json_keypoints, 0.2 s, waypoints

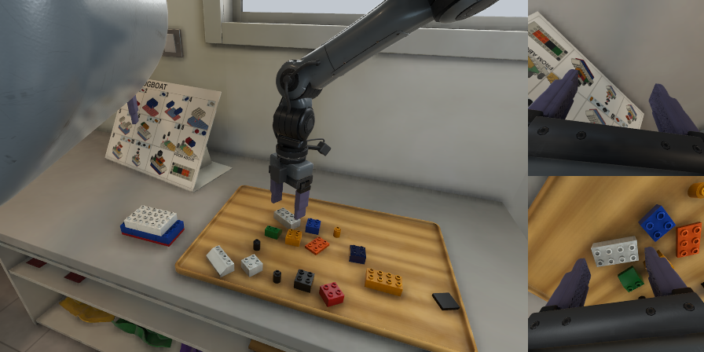R 413 -324 60, 0 0 -100, -85 -53 0, 72. L 631 113 209, 0 0 -100, 0 100 0, 94. Base. Camera -158 -197 451, 87 -10 -47, -11 -99 2
{"right": {"points": [413.4, -324.5, 180.2, 452.5, -300.0, 60.2, 374.2, -348.9, 60.2]}, "left": {"points": [631.3, 113.4, 329.2, 631.3, 170.4, 209.2, 631.3, 56.4, 209.2]}, "base": [0.0, 0.0, 0.000]}

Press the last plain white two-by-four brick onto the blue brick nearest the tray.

{"right": {"points": [413.8, -324.9, 180.4, 453.1, -300.7, 60.4, 374.6, -349.4, 60.4]}, "left": {"points": [631.4, 113.4, 329.3, 631.5, 170.4, 209.3, 631.5, 56.4, 209.3]}, "base": [-0.1, -0.1, 0.000]}
